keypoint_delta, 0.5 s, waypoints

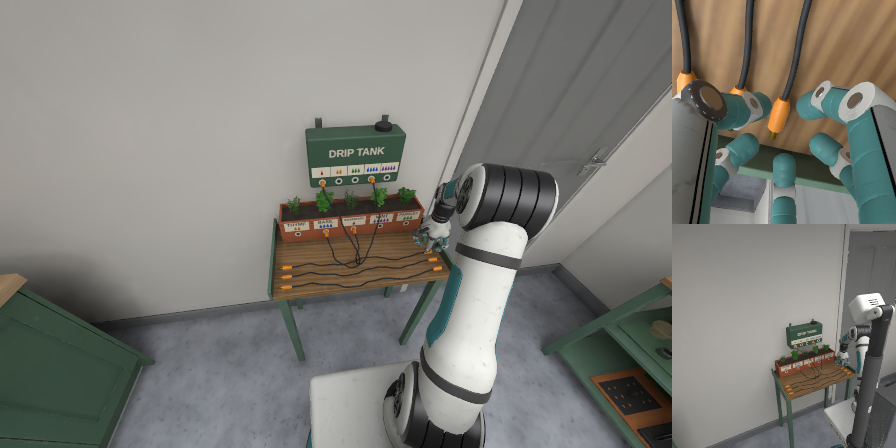R 368 671 597, 3 100 6, 45 -6 89, 40, tips 0 -28 147, 27 -9 146, 16 23 147, -16 23 147, -26 -8 146. Base. Camera 732, 0 68 73, 100 0 0

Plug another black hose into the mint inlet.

R494540507499500495501499505t500499499i501500500m500500500r500500500l500500500
